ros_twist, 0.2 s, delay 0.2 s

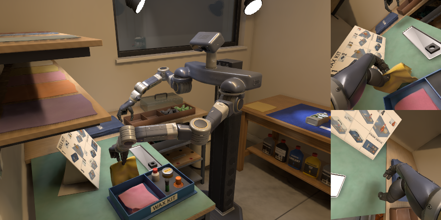R 417 -400 963, 0 0 -100, 93 -37 0, 50, tips 15 14 124, 23 79 126, 6 79 125, -9 41 66, -21 39 59. L 631 50 947, 0 -7 -100, -5 100 -7, 2, tips 15 -40 123, 23 -57 125, 5 -57 124, -10 -43 56, -22 -42 51. Base. Camera 955 988 1576, -49 -80 -35, -85 53 -3

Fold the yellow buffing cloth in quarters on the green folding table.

right_twist: {linear: {x: 0.000, y: 0.000, z: 0.000}, angular: {x: 0.00, y: 0.00, z: 0.00}}
right_gripper: {position: 0.050}
right_thumb: {thumb_x: 0.000, thumb_y: 0.000, thumb_z: 0.000}
right_index: {index_x: 0.000, index_y: 0.000, index_z: 0.000}
right_middle: {middle_x: 0.000, middle_y: 0.000, middle_z: 0.000}
right_ring: {ring_x: 0.000, ring_y: 0.000, ring_z: 0.000}
right_little: {little_x: 0.000, little_y: 0.000, little_z: 0.000}
left_twist: {linear: {x: -0.006, y: 0.088, z: -0.024}, angular: {x: -0.12, y: -0.01, z: 0.00}}
left_gripper: {position: 0.000}
left_thumb: {thumb_x: 0.000, thumb_y: 0.000, thumb_z: 0.000}
left_index: {index_x: 0.000, index_y: 0.000, index_z: 0.000}
left_middle: {middle_x: 0.000, middle_y: 0.000, middle_z: 0.000}
left_ring: {ring_x: 0.000, ring_y: 0.000, ring_z: 0.000}
left_little: {little_x: 0.000, little_y: 0.000, little_z: 0.000}
cmd_vel: {linear: {x: 0.000, y: 0.000}, angular: {z: 0.00}}
